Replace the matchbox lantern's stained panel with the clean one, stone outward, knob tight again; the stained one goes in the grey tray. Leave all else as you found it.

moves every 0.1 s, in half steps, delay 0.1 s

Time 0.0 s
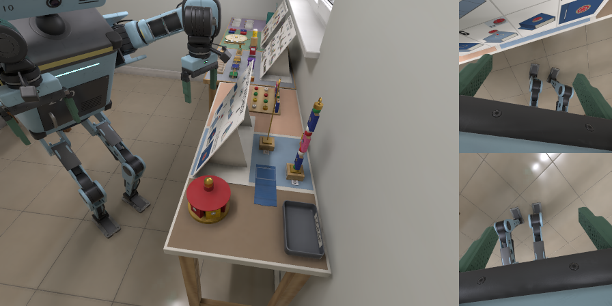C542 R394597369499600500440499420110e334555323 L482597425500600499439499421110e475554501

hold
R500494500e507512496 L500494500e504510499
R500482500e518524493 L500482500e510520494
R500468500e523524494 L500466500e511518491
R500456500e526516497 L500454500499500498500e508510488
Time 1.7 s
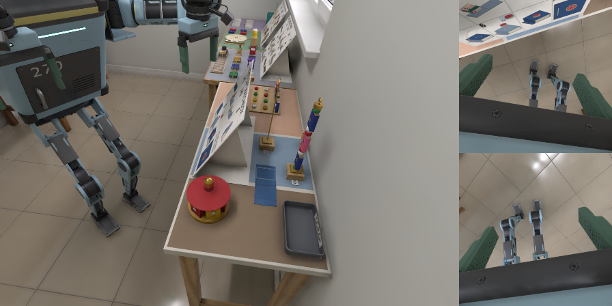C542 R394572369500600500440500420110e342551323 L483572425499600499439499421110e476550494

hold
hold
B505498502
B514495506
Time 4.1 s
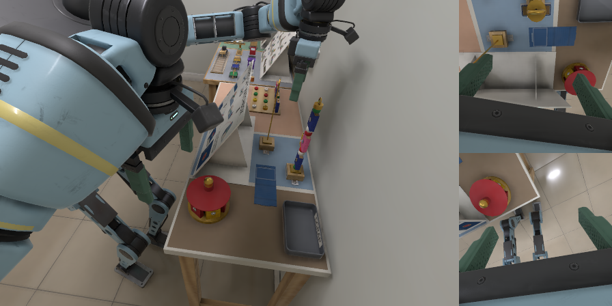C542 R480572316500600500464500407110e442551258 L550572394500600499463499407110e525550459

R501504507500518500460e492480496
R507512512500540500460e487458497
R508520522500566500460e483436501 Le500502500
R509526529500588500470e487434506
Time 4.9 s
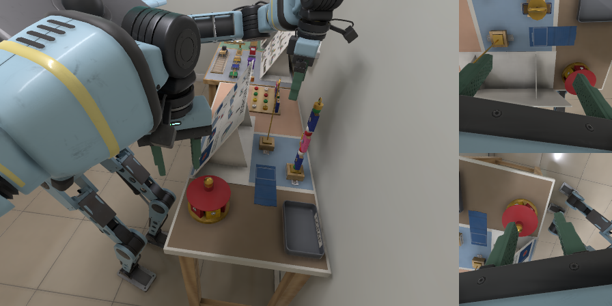C542 R483581326500600500401499487050e442536262 L550572394500600499463499407110e525550459

R510530534500604500500
R511530535500604500500
R513528534502604499500
R511530532502606499500e522488523
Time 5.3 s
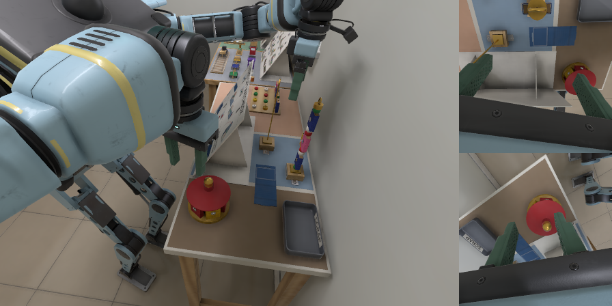C542 R486588333500600500421500561050e448534266 L550572394500600499463499407110e525550459

R510530534500604500500e523486525
R510530534500604500500e526490528
R511530535500606500500e526492528
R513530534500604500500e526488531
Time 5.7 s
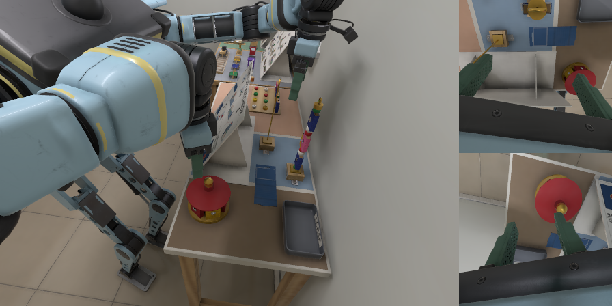C542 R488595341499600500488500599050e453532272 L550572394500600499463499407110e525551459

R511530532500604500500
R511530532502604499500
R510530534502604499500
R511530535500604500500
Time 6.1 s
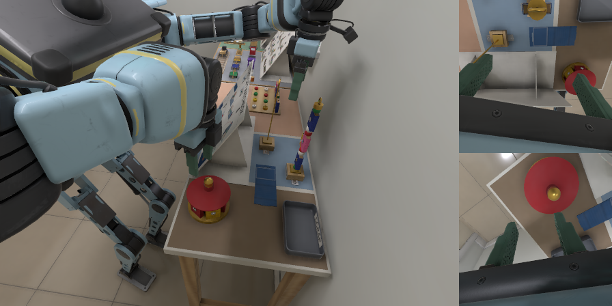C542 R490601348500600500561500579050e459530279 L550572394500600499463499407110e525550459

R510530534500602500500e524490538
R510528531500596500500e520486536
R508520522500574500500
R506512516500550500500
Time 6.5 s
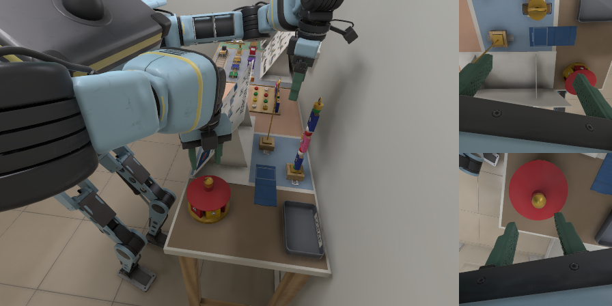C542 R492607354500600500597500523050e463528287 L550572394500600499463499407110e525550459

R504506507502526499500
hold
hold
R500500500500500500500
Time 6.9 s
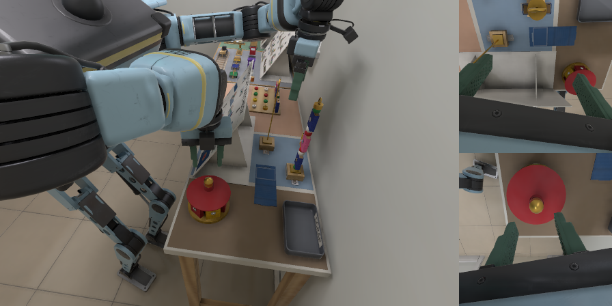C542 R493608355500600500599500511050e464528288 L550572394500600499463499407110e525550459

hold
R500504500500500500495
R500522500
R503544500500500500495
R503562500
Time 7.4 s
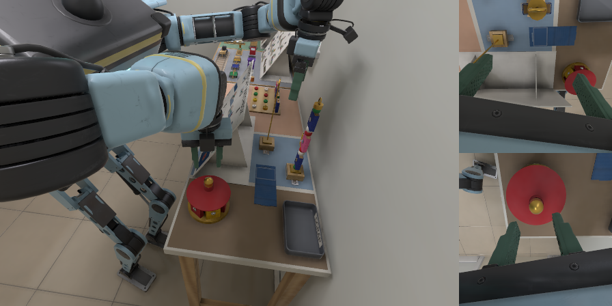C542 R493611355500600500599500511040e465531288 L550572394500600499463499407110e525550459

R504570499
R503560500
R500544500
R500522500
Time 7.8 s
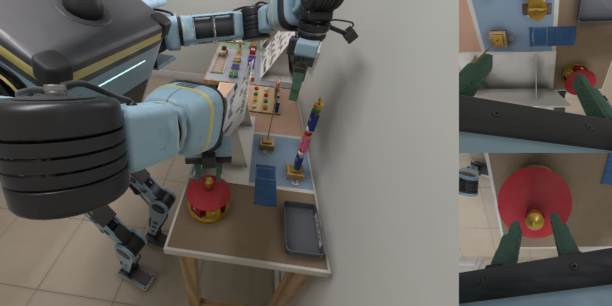C542 R493625355500600500599500511040e468538290 L550572394500600499463499407110e525550459

hold
R500500500
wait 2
R502500499
R500502497500500500460
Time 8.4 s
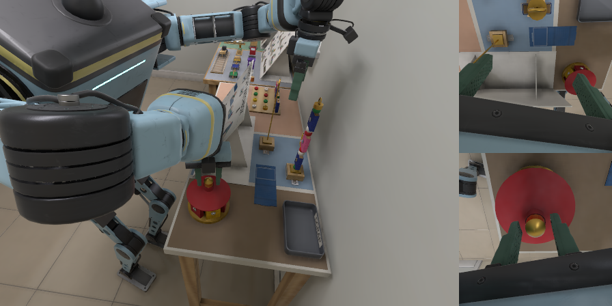C542 R493627355500600500599500511040e468539290 L550572394500600499463499407110e525550459

hold
R500500500
hold
R501500502500492500500
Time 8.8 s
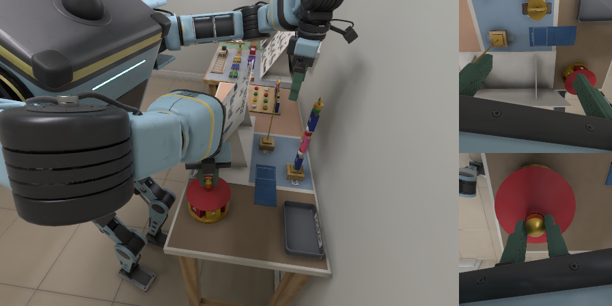C542 R493627355500600500599500511025e468539289 L550572394500600499463499407110e525550459

R500502500500450500500
R500504500500406500500e500508497
R499506498500386500500
R499508498500382500500
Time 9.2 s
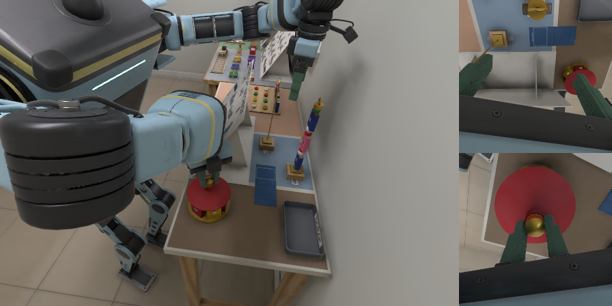C542 R493627355500600501577500564025e468541289 L550572394500600499463499407110e525550459

R499508498499382498500e502510499
R499508498499382498500e503508503
R499508498499382498500e500506497
R497508497498382501500e502512499
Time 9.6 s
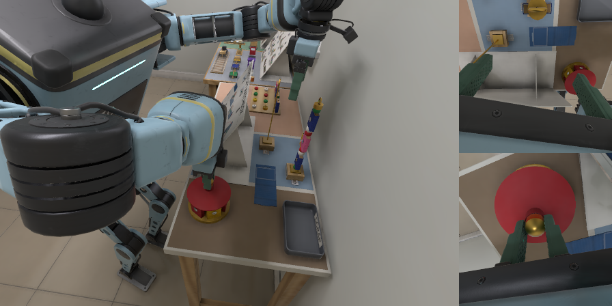C542 R493627355500600501500499600025e469542288 L550572394500600499463499407110e525550459

R497508497498380501500e502510499
R497508497497382500500e502510499
R497508497499382498500e500510497
R499508496500380500500e499506496
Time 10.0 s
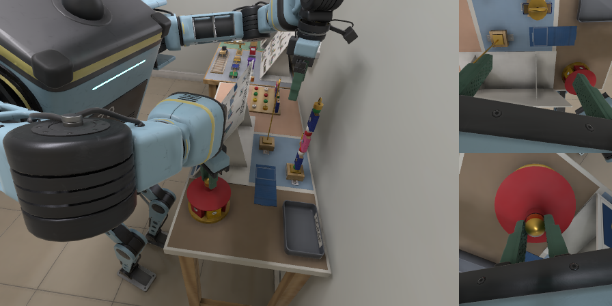C542 R493627355500600500422500563025e469543288 L550572394500600499463499407110e525550459

R499508496498380501500
R499508496497382500500
R499508496499382498500
R499508496499382498500e500502500
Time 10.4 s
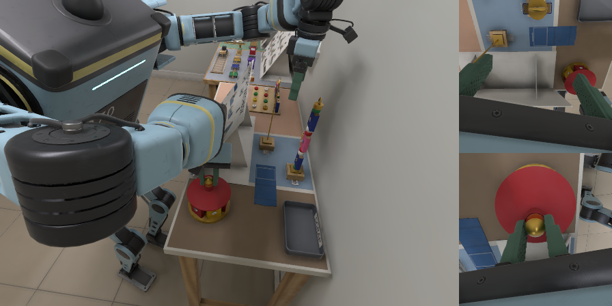C542 R493627356500600500402500479025e469545287 L550572394500600499463499407110e525550459

R499508496499382498500
R499508496499382498500
R502508496499382498500
R502508496497382500500
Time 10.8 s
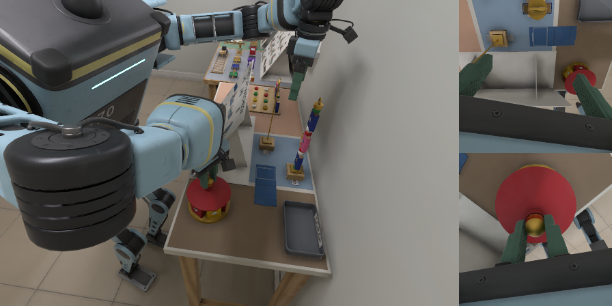C542 R493627355500600500455500411025e468546287 L550572394500600499463499407110e525550459

R500508497497382500500e500502497
R500508497500382500500
R500508497500382500500
R500508497499390498500e500502500
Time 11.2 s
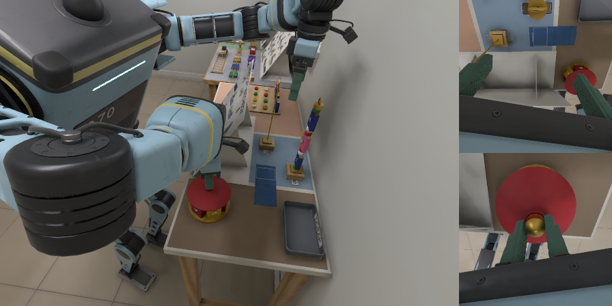C542 R493627355500600501540501408025e468547286 L550572394500600499463499407110e525551459

R500508497499430498500
hold
R500508497498496501500
hold
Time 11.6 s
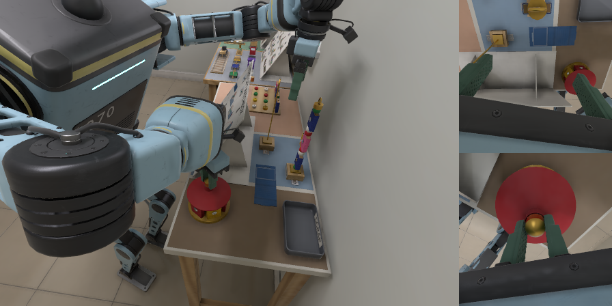C542 R493627355500600501566500425025e468546286 L550572394500600499463499407110e525550459

hold
R500508497498500501511
hold
R500504500
hold
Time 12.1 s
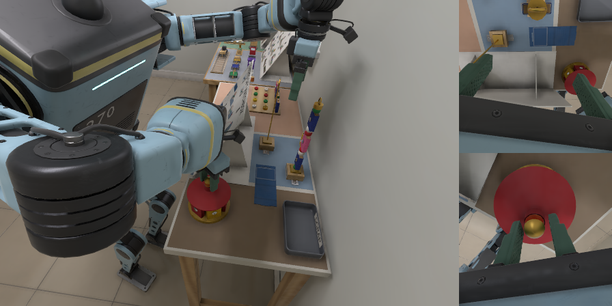C542 R493628355500600500566500425036e468547287 L550572394500600499463499407110e525550459

R500500500500508500500
R500500500500548500500
R500498500500590500500
R500498500500608500500e501494504
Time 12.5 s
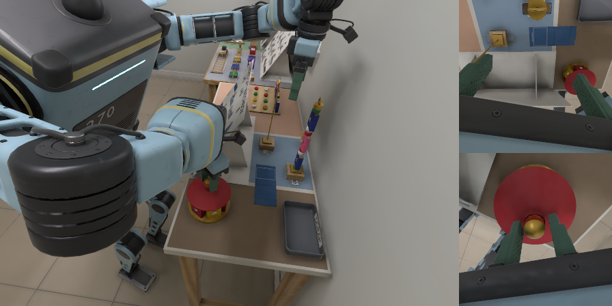C542 R493628355500600500546500411036e468547287 L550572394500600499463499407110e525550459

R500500500500612500500
R500500500500614500500
R500500500500614500500e499492498
R500498500500614500500
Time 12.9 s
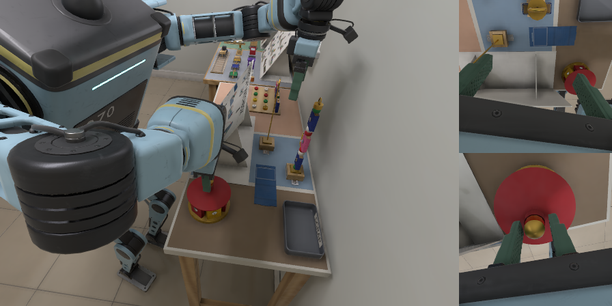C542 R493628355500600500464500407036e469546287 L550572394500600499463499407110e525550459

R500498500500614500500
R500500500502614499500e499496498
R500500500502612499500
R500500500501612502500
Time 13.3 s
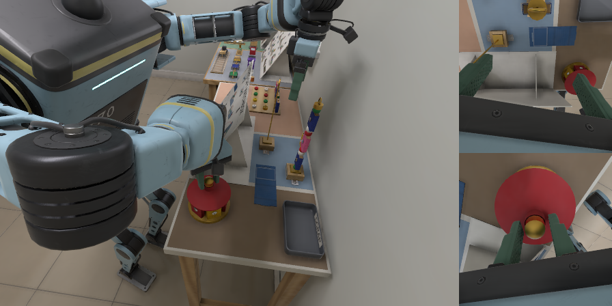C542 R493627355500600500406500466036e468545287 L550572394500600499463499407110e525551459

R500498500501614502500e500490503
R500498500500614500500
R500498500500612500500
R500502500500614500500
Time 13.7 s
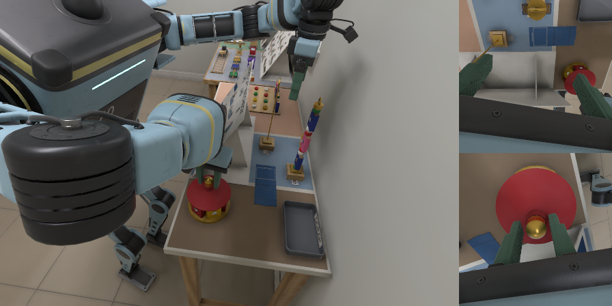C542 R493627355500600500413500549036e468543288 L550572394500600499463499407110e525550459

R500500500500614500500e501492504
R500498500500612500500
R498498501500612500500
R501498502500614500500e501488504
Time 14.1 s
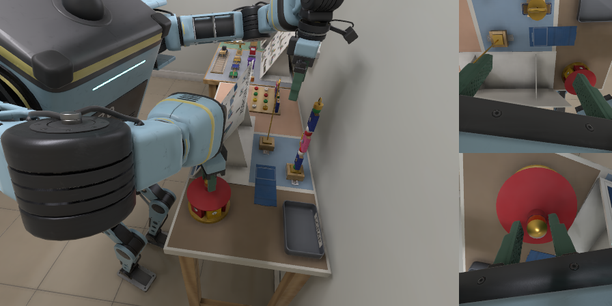C542 R493627355500600500480500598036e469542288 L550572394500600499463499407110e525550459

R500500500501614502500
R500500500501612502500
R500500500500612500500e499486506
R500498500500608500464
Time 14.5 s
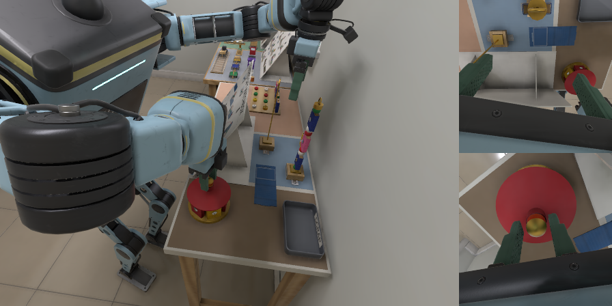C542 R493627355499600500561500580036e468540289 L550572394500600499463499407110e525551459

R500500500500570500500
R500500500500526500500
hold
R500500500500494500500
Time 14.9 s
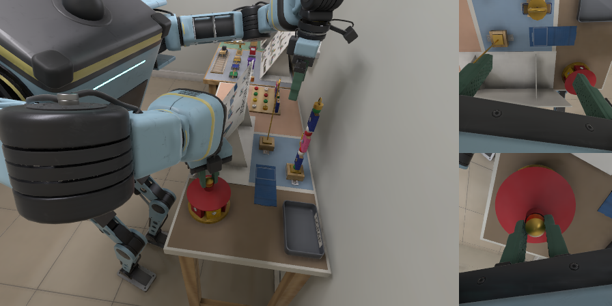C542 R493627355500600500588500548025e468539290 L550572394500600499463499407110e525551459

R500502500500456500500
R500506500500410500500
R499506498500388500500e500508497
R499508498502384499500
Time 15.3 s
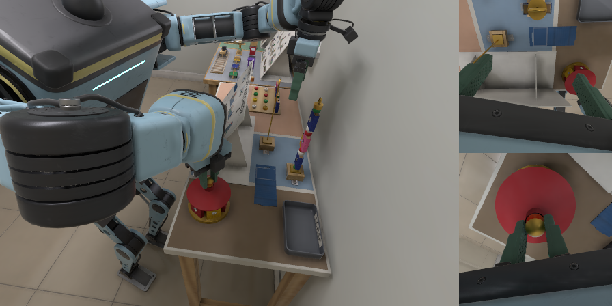C542 R493627355499600500559500581025e469540289 L550572394500600499463499407110e525550459

R499508498502386499500
R499508498499386498500
R499508498499384498500e500506497
R499508498500386500500e500508497
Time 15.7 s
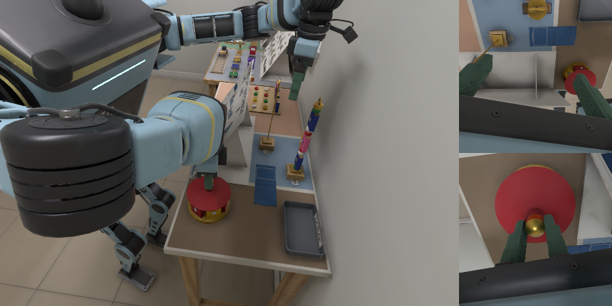C542 R493627355500600500477500597025e469542288 L550572394500600499463499407110e525550459

R499508498498386501500e502510499
R499508498500386500500e500508497
R499508498500386500500
R499508498499386498500
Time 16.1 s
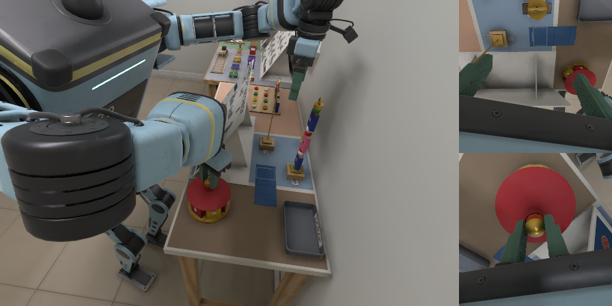C542 R493627355500600500412500547025e468543288 L550572394500600499463499407110e525550459

R500508497499386498500
R500508497497386500500e503506503
R500508497497384500500e501500502
R500508497500386500500e501506502
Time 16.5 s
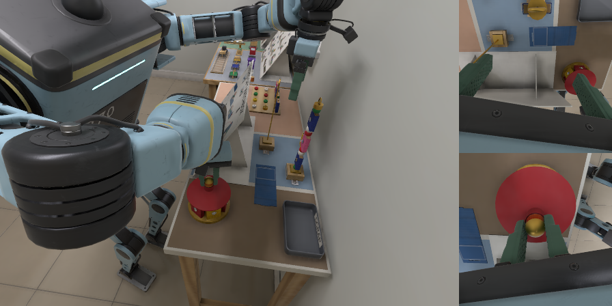C542 R493627355500600500407500464025e469544288 L550572394500600499463499407110e525550459

R500508497500386500500e500512497
R500508497499386498500e500510497
R500508497499386498500e501506502
R500508497500386500500e501506502
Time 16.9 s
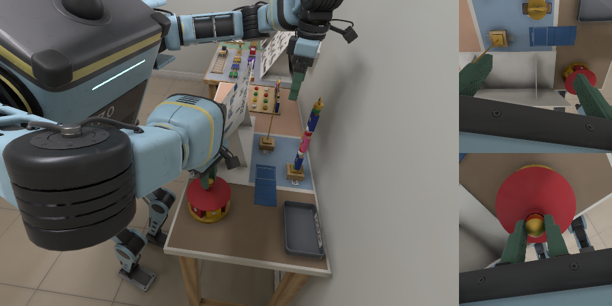C542 R493627355500600500466500406025e468545287 L550572394500600499463499407110e525550459

R500508497500386500500
R500508497499386498500
R500508497499390498500
R500508497498428501500
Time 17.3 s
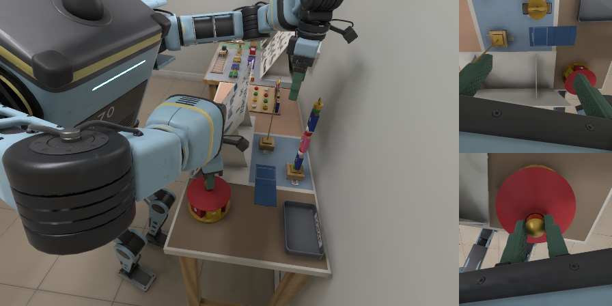C542 R493627355501600501548500412025e468547286 L550572394500600499463499407110e525550459

R500508497498472501500
hold
hold
R499508498500500500511
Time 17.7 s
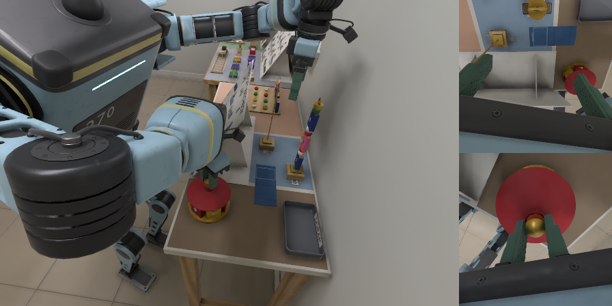C542 R493627355500600500566500425025e468547286 L550572394500600499463499407110e525550459

hold
hold
R501500502
R501500502500522500500e501490504
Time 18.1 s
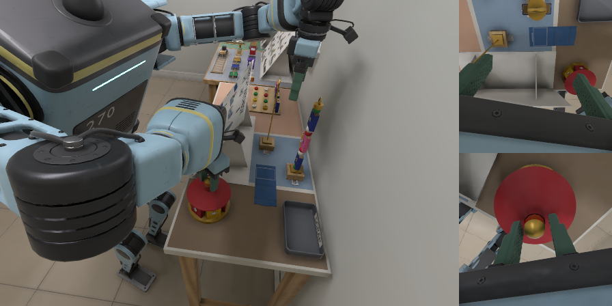C542 R493628355500600500566500425036e468547286 L550572394500600499463499407110e525550459

R500500500500566500500
R500498500500600500500
R499500498500612500500
R502498499500612500500e501494504
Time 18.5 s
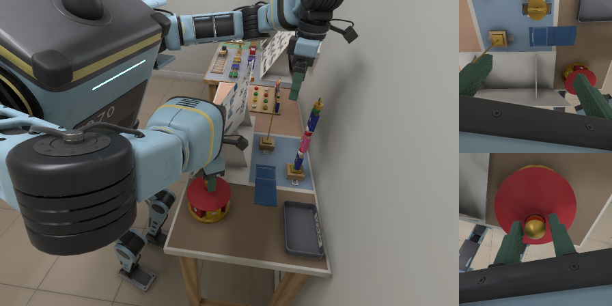C542 R493627355500600500518500402036e468546287 L550572394500600499463499407110e525550459

R500498500501612502500
R500498500501614502500
R500500500500614500500e500494500
R500500500500614500500
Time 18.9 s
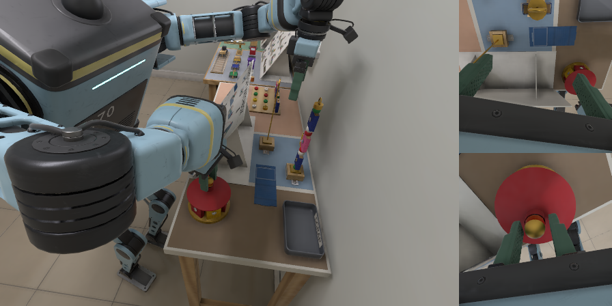C542 R493627355500600500438500422036e468545287 L550572394500600499463499407110e525551459

R500500500500614500500e501494504
R500498500500614500500
R500500500501612502500e500490503
R500500500501612502500
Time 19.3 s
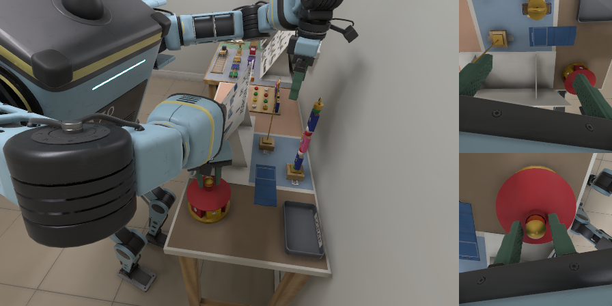C542 R493627355500600500400500496036e469544288 L550572394500600499463499407110e525550459

R500498500500614500500
R500500500500614500500
R500500500500612500500e500488503
R500500500500612500500
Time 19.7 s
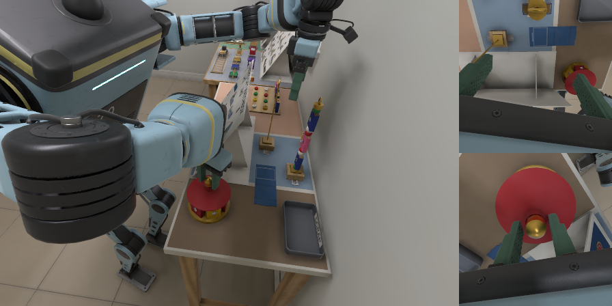C542 R493627355500600500431500573036e468542288 L550572394500600499463499407110e525550459

R498498501500612500500
R500498500500614500500
R500498500500614500500e498486504
R500500500500614500500
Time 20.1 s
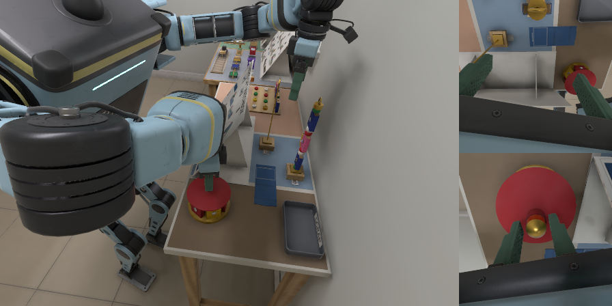C542 R493627355500600500510500600036e468540289 L550572394500600499463499407110e525550459

R500500500501612502500
R500500500501612502500
R500498500500596500464e501490507
R500500500500552500500
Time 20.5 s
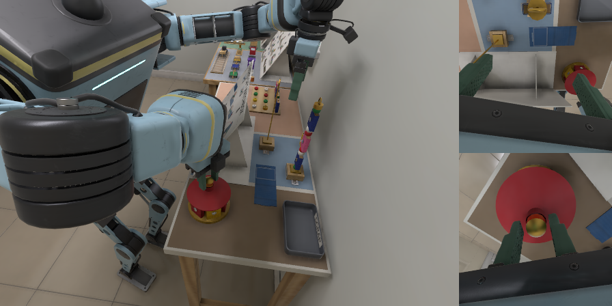C542 R493627355500600500580500559033e468539290 L550572394500600499463499407110e525550459

R500500500
R500500500500502500500
R500500500500482500500
R500504500500434500500
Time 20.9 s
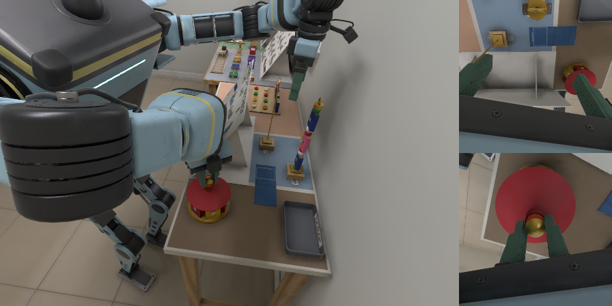C542 R493626355500600500587500549025e468538290 L550572394500600499463499407110e525550459

R500506500500398500500e500506497
R500506500502386499500
R500508500499386498500
R499508498499384498500
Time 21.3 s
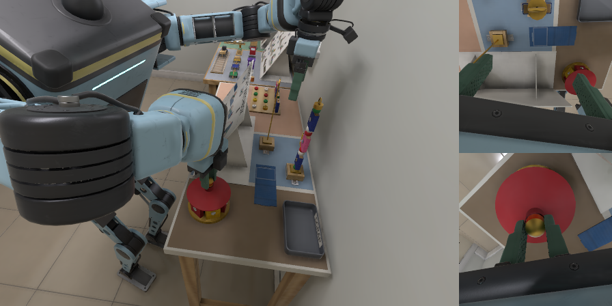C542 R493627355499600500532500595025e469540289 L550572394500600499463499407110e525550459

R499508498500386500500e499510493
R499508498500386500500e500510497
R499508498500386500500e500508497
R499508498500386500500e500508497
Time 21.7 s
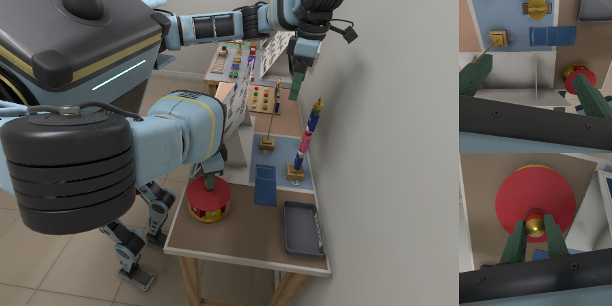C542 R493626355500600500450500586025e469542288 L550572394500600499463499407110e525550459

R499508498500384500500e500508497
R500508497500386500500
R500508497499386498500
R500508497499386498500
